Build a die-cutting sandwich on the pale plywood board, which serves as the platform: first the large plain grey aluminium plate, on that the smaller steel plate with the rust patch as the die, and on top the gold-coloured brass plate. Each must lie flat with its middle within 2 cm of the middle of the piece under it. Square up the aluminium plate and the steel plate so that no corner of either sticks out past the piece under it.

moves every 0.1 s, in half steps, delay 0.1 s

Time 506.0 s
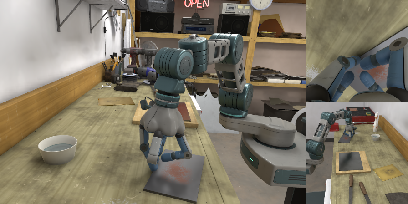C517 R505582376487599492597511480002t500499658i521500624m500521625r479500625e559509436

R563510466504488496500
R561510468503488494500t500505497
R560510472503486494500
R560508474505486493500
R564508476505488493500
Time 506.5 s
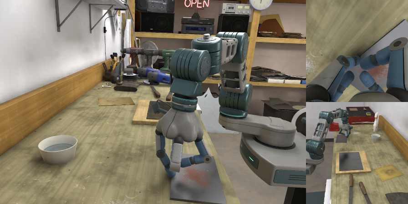C517 R519582369491599493599508490001t500500657i521500624m500521625r479500625e564508433

R562508478505488493500
R555508483504490496500t500504498
R545508486504492496500
R529508491502494496500t500504499
hold
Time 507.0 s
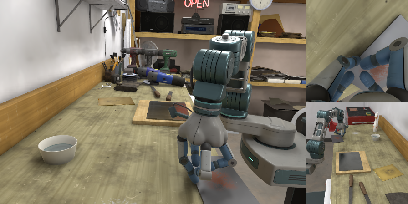C517 R531582364495600495600505498000t500502656i521500624m500521625r479500625e567507431

Rt500501500
hold
hold
R506486503500506502500t500498501
R513468505500512504500
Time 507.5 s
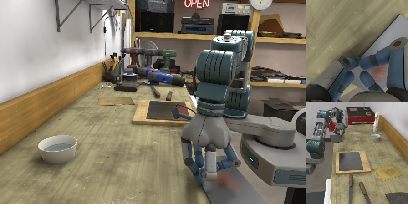C517 R532581364495600495600505498000t500502657i521500624m500521625r479500625e568506431

R527464510497520508500t500498501e528486519
R540476514495528511500
R546484518495532511500
R548486516495534511500
R548490516495532511500
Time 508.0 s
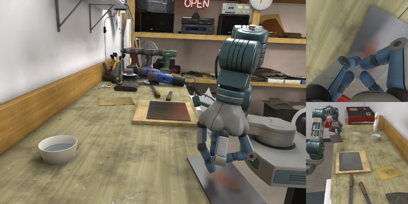C517 R541575367485599493595513473001t500501657i521500624m500521625r479500625e577502438

R548488516495532513500
R548488516495532513500
R548488516495532511500
R548488516495532511500
R544488516497530510500
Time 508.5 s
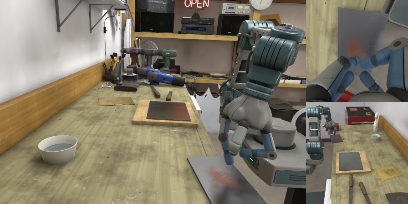C517 R553571372473596494582520446001t500501657i521500624m500521625r479500625e586498443

R529492509499520506500
hold
hold
hold
hold
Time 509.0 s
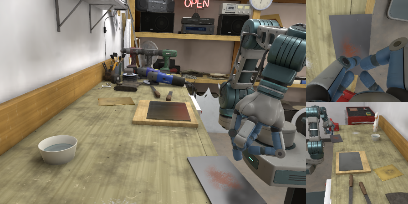C517 R557570373470595496576521439001t500501657i521500624m500521625r479500625e588497443

hold
Rt500499500i501500501
Rt500486505i507500512m500507511r494500511
Rt500462510i528500530m500528529r472500529
Rt500432507i556500534m500556534r445500534
Rt500427498i565500522m500565522r435500522
Rt500442490
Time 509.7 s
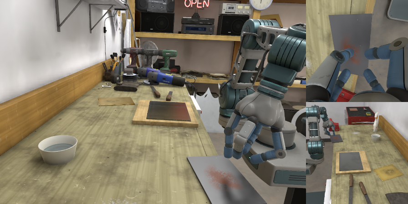C517 R557570373470595496576521439084t500451668i555500657m500555657r446500656e588497442

Ri527500498m500527498r472500498
Rt500487495
Rm500504499r496500499
Rt500495498i502500498m500501498r495500498
Ri492500502m500489503
Ri481500506m500481506
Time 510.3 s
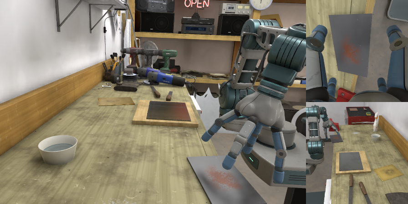C517 R557570373470595496576521439160t500405657i593500657m500593657r405500657e588497442

Rt500498499i481500505m500481505
Ri481500505m500481504
Ri480500503m500480503
Ri480500502m500480502
Ri480500501m500480501
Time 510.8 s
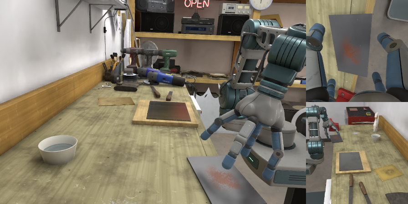C517 R557570373470595496576521439144t500403655i566500664m500565664r403500656e588497442

Ri480500499m500480499
Ri480500498m500481498
Ri481500497m500481497
Ri481500496m500481496
Ri483500496m500483496
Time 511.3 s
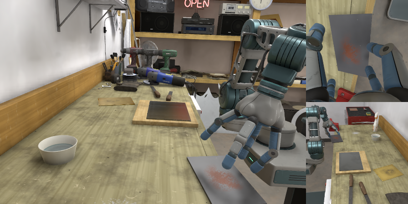C517 R557570373470595496576521439115t500402655i538500663m500537662r403500656e588497442

Ri485500497m500485497
R508508501499500508500i487500497m500487497
R524522502498500520500i490500498
R539530504497500530500
R543534506495500535500i497500499
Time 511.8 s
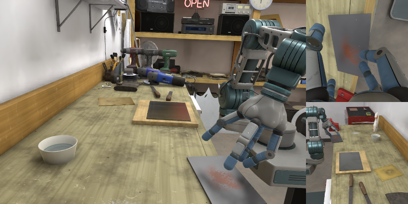C517 R560573373461592495574528438096t500402655i518500658m500517658r403500656e591498442

R533540505497498530500e528502481
R520548504498498522500e518500476
R506552501499500512500e510502475
R496550500e502504478
R486540497e492502483
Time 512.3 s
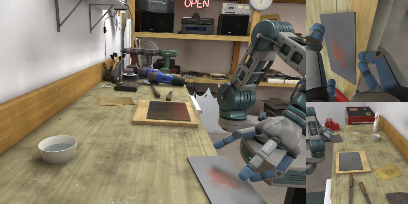C517 R565584374443582492567541438095t500402655i516500657m500516658r403500656e596498436

R474526496500500500500e487498487
R470512497e487498493
R470504497e490500499
R474502496
R478500496
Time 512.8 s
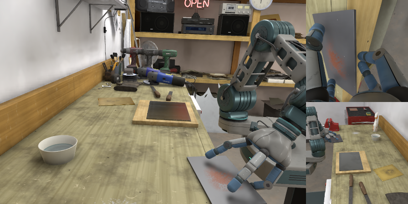C517 R558590373443582492567541438095t500402655i516500657m500516658r403500656e593499434

R484496498
R492488501
R496480500
R496472500
R496464498i498500499m500498499
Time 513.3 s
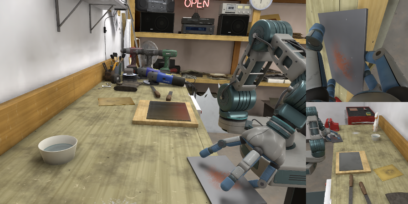C517 R555587373443582492567541438096t500402655i517500658m500517658r403500656e592498435

R496458498i497500499m500496498
R496466498i496500498m500495498
Ri495500498m500494497
Ri494500497m500494497
hold
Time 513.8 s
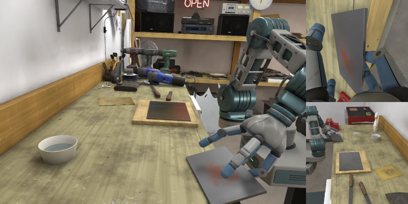C517 R554580373443582492567541438093t500402655i515500657m500515657r403500656e591496437

hold
Rt500509501i502500501m500502501r501500499
Rt500523506i503500502m500503502r516500506
Rt500534508i504500502m500504502r519500506
Rt500534505m500502502r519500506
Rt500534501i499500500m500499500r520500505
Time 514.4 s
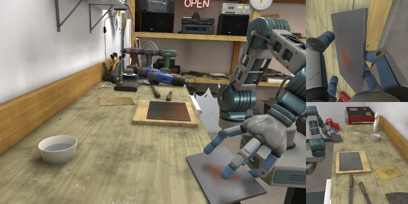C517 R554580372443582492567541438066t500435663i519500659m500519659r419500661e591496437

Rt500532498i496500498m500495498r520500503
Rt500527497i492500496m500491495r520500502
Rt500524496i489500494m500490494r520500501
Rt500523495i488500493m500490494r520500500
Rt500523494i487500493m500488494r520500499
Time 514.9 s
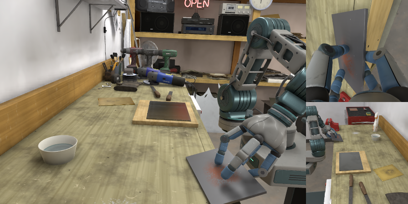C517 R554580373442581492566542438034t500464662i516500657m500517657r447500665e592496436

hold
Ri500500501m500499501r519500497
Ri501500502r519500495
R502500500i501500503m500500502r519500495
R500494500i498500501m500497500r518500495
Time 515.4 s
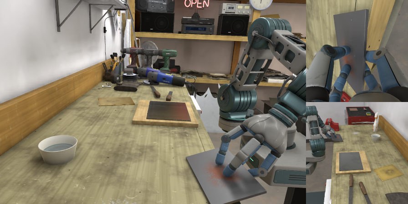C517 R554579373441580493566543438032t500468662i520500660m500520660r467500662e592497436

R498490498i492500498m500493497r518500494
R496488496i488500494m500489494r518500493
R494486497
R494484497
R494484497
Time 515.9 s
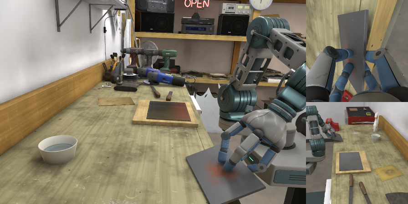C517 R553576373441581492566542438020t500479659i518500659m500517658r479500659e591496437

R492482497t500509496m500498499r517500492
R492478499t500511496i491500496m500497499r517500492
R490476499t500511496i490500495m500496498r517500491
R492482499t500509497i489500494m500494498r516500491
R498490498t500508497m500492497r516500490
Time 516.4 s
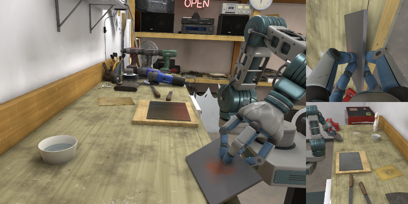C517 R550572372443582492567541438012t500487656i517500658m500518658r488500654e590495438

Rt500509497i487501493m500490496r516500490
hold
hold
R498494500t500502499i490500496m500489495r500500501
R494488499500498496500t500513492i473500484m500472484r516500491
R490484499499500494500t500523484i459500470m500459469r530500478
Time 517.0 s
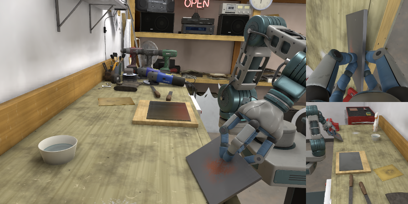C517 R550571372443582492567541438010t500488657i518500659m500518659r489500654e589495439

R488482499501500494500t500527480i456500464m500455464r535500471
R486482499501500492500m500457464
R482478498501500490500m500458465r535500471
R476476498501500488500i458500465
R472472497502500484500t500525482
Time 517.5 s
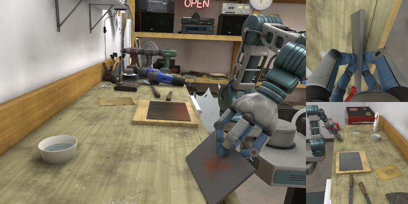C517 R545566371450586493571535439006t500490655i515500657m500515658r490500654e586494440

R465458495504500476500
R462444500503500472500
R452440521502502480500
R442448546501502492500
R436468564500504498500
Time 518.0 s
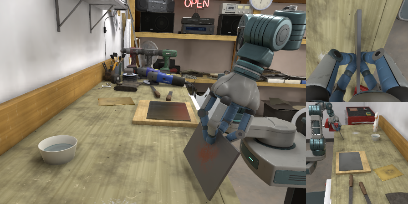C517 R536556373467594496576523439006t500490655i515500657m500515657r490500654e581494439

R434486570
R437494576500504500500i459499467m499459467
R439494580500504500500i459499467m499459467r535499470
R444494584498504500500
R448494585498504502500
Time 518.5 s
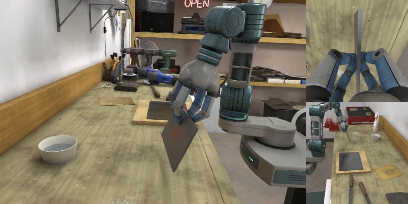C517 R519555393469595497574522437006t500490655i515500657m500515657r490500654e578493452

R454490589500504502500
R460486588500504500500
R466480590498504500500i459499467m499459467r535499469
R469474593498504500500i459499467m499459467r535499469
R475476595500504502500i459499467m499459467r535499469
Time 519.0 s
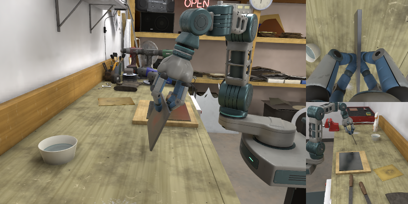C517 R507553416470595497572521434006t500490655i515500657m500515657r490500654e580492465

R477482595500504502500i459499467m498459467r535499469
R483490596500504502500i459499467m498459467r535499469
R487492600498504502500t499525482i459498467m498459467r536499468
R493492599500504502500t499525482i459498467m498459467r535498469
R499492600500504502500t499525482i459498467m498459467r536498468e529502550
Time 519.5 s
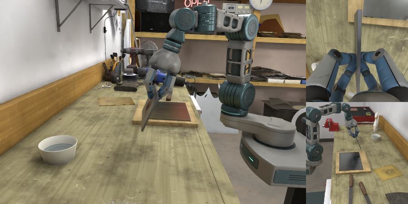C517 R502551441469595498570521432006t500490655i515500657m500515657r490500654e586491476

R505492598500504502500t499525482i459498467m498459467r535498468
R509492600498504504500t499525482i459498467m498459467r536498468
R513492597500504504500t499525482i459498467m498459467r536498468
R521494596500504502500t499525482i459498467m498459467r536498468
R527492598500506502500t499525482i459498467m498459468r536498468
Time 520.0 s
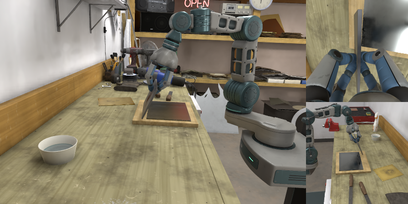C517 R503551467468595499567522429006t500490655i515500657m500515657r490500654e595491487

R531492596500506504500t499525482i459498467m498459468r536498468
R535492593t499525482i460498467m498460468r536498468
R536494585502504504500t499525482i460498468m498460468r536498468
R525506554t499525482i460498468m498460468r536498468
R512520519t499525482i460498468m498460468r536498468
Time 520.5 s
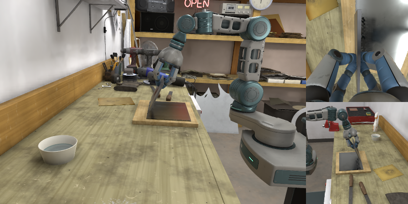C517 R511551491466594501563524427006t500490655i515500657m500515657r490500654e606491493

R510526499501500506500t499525482i460498468m497460468r536498467
R522524496499500512500t499525482i460498468m497460468r536498467
R544520498500500520500t499525482i460498468m497460468r536498467
R556520497500500524500t499525482i460498468m497460469r536498467
R558524497500500524500t499525482i460498468m497460469r536498467
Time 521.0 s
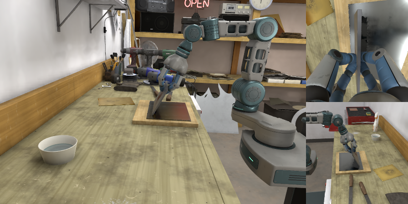C517 R517559491457590502561530427006t500490655i515500657m500515657r490500654e619492495

R554530497500500520500t499526482i460498468m497460469r536498467
R546536498501500510500t499525482i460498468m497460469r536498467
R538536498t499525482i460498468m497460468r536498467
R526528500t499525482i459498467m497459467r536498467
Rt499525482i458498466m497458466r536498467
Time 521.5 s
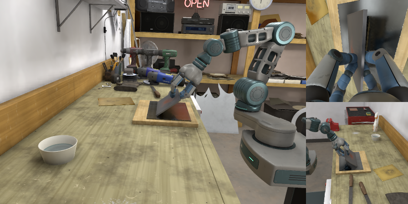C517 R527566491443582502555540427008t500489655i516500658m500516659r490500653e634495499

Rt499525483i458498466m497458467r536498468
Rt499525483i458498466m497458467r536498468
Rt499525483i458498466m497458467r536498468
R506520501t500513492i476498486m498476486r521499486
R508524501t500500499i499500500m500500499r500500499
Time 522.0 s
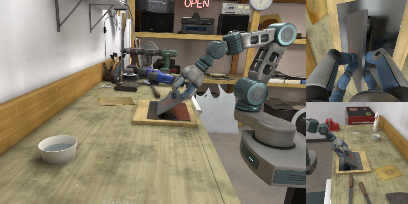C517 R528566491442581502555541427008t500489655i517500659m500517659r490500653e634495499

R508526503501498486500t500498500i502500500m500502500r498500500
R506524503t500496500i504500499m500504499r496500500e478486496
R504520504t500489501i508500498m500509498r488500502e478484498
R504518504499500490500t500477502i516500496m500516497r474500503
R502514502t500475502i516500496m500516496r471500503
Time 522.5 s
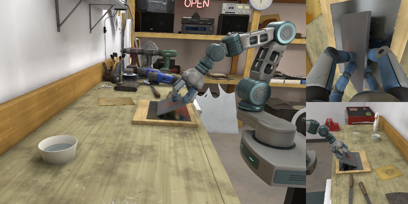C517 R529571491445584502557539428033t500477656i529500659m500529659r478500655e633493499

R502508500t500486501i513500496m500513496r484500502
R506508499t500498500r497500501
R506508499t500503500i501500498m500501498r504500501
R508504499i497500500m500497500
R510500499i495500500m500495500e504494504
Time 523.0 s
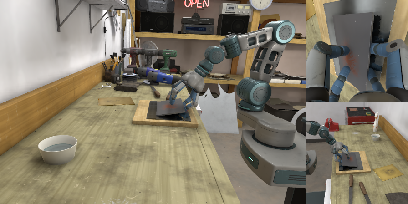C517 R530573491446584501558538428059t500465657i543500655m500543655r464500657e632493499

R514500499i494500500m500493500e506494501
R514500499i493500500m500493500e510494501
R512498499i493500501m500493501
R512498499i493500501m500493501
R512488499i493500500m500493500
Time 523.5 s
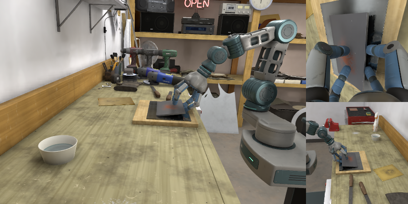C517 R534574491447585502558538428053t500465657i538500657m500538657r465500657e635492500

R512470499i493500500m500493500
R506452501499500494500i499500500m500499500
R492442501499500486500i502500500m500502500
R478436500500500478500i503500500m500503500
R472436501500502474500
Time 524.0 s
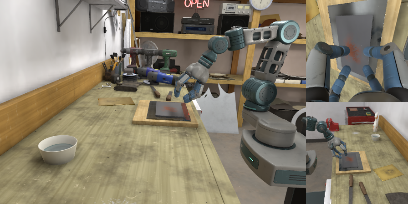C517 R533561491454589501561533427050t500465657i534500657m500534657r465500657e634492499

R478450500500502478500
R488476501
R496494500
hold
hold
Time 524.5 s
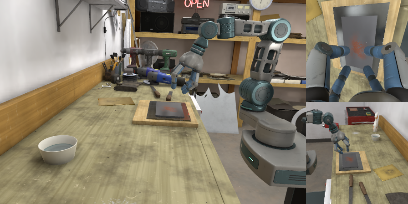C517 R531555491462593501563526427051t500465657i535500657m500535657r465500657e627491498

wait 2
Rt500504501i499500501m500499501r501500501
Rt500517502i499500504m500496503r504500503
Rt500539498i494500508m500499509r501500509
Rt500556486i492500509m500492509r508500509
Rt500547483i492500506
hold
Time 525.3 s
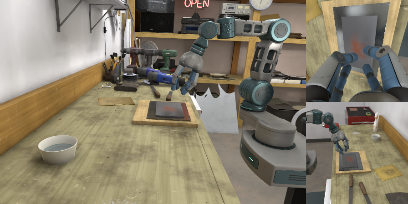C517 R531555491462593501563527427002t500510653i530500666m500531666r468500667e627491498

Rt500510493i495500500r505500500
Rt500504497i496500499r504500499
Rt500495503i494500493m500490493r506500493
Rt500491505i492500480m500487479r507500479
Rt500483508i497500464m500489462r507500464
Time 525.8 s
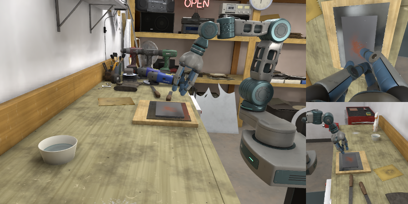C517 R531555491462593501563527427000t500517650i518500656m500528660r482500657e627491498

Rt500483507i501500467m500493464r500500463
Rt500484507m500491471r497500478
Ri503500490m500497484r497500490
Rt500496501i503500497m500501494r497500497
Rt500498501i501500496m500501496r498500496
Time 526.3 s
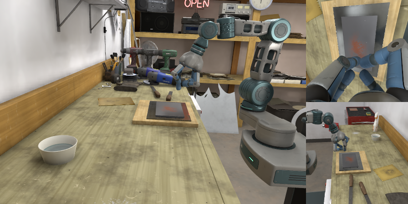C517 R531555491462593501563527427000t500501657i521500628m500520627r480500628e627491498

R483504516500504500500i500500496m500501498r499500496
R452514541500510502500
R427522559500514504500t500501500r500500499
R422524566502514504500
R422522568502514504500
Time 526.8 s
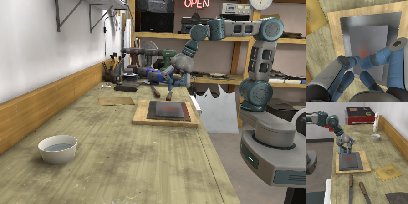C517 R518558502462592505556527422002t500500658i521500624m500521625r479500624e615491497

R422522568503516506500
R422522568503516506500
R422518568503516506500
R420514568503516506500e423524519
R418506568503516506500
